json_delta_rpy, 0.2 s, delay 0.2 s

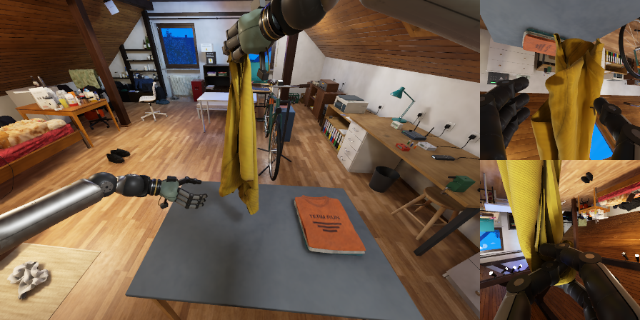R 686 48 849, 78 55 -31, -58 82 -1, 0, tips 0 2 141, 23 -15 138, 0 18 150, -23 -9 140. L 604 194 380, 34 -84 -42, 93 37 1, 86, tips 0 55 146, 23 -49 147, 0 -49 147, -23 -49 147. Base. Head 3 35. Camera 144 7 863, 82 4 -58, 5 -100 0

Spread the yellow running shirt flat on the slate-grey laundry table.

{"right": {"position": {"x": -0.4, "y": 0.0, "z": 0.2}}, "left": {"position": {"x": 1.9, "y": 0.2, "z": -0.3}, "grip": 0.57, "thumb": {"thumb_x": 0.0, "thumb_y": -3.1, "thumb_z": -1.5}}}
